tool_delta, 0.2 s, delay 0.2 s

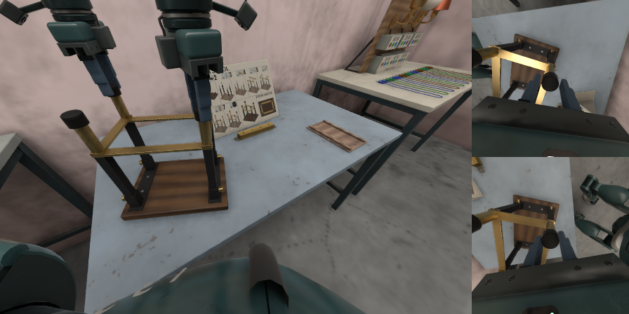R -65 135 282, 0 100 0, 51 0 -86, 31. L -302 131 400, 0 100 0, -19 0 98, 39. Base. Head 8 42. Camera 440, 0 67 74, 100 0 0

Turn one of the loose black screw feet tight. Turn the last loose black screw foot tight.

R501500500500500501495 L499500501500500461490 B500500500
